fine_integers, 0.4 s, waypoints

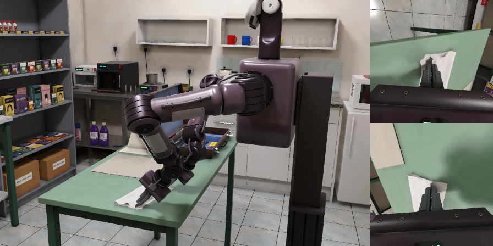R 462 -95 23, 64 -4 -77, -76 5 -64, 2. L 483 100 25, 64 -4 -77, 76 -6 64, 2. Base. Camera -143 1285 650, 35 -91 -23, -93 -36 2
46159,-9489,2269,-17618,18828,-6819,176,48337,10046,2545,18740,17440,6352,165,0,0,0

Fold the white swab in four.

46198,-9429,2233,-17611,18825,-6821,1576,48337,10046,2545,18738,17433,6363,1565,-26,54,2
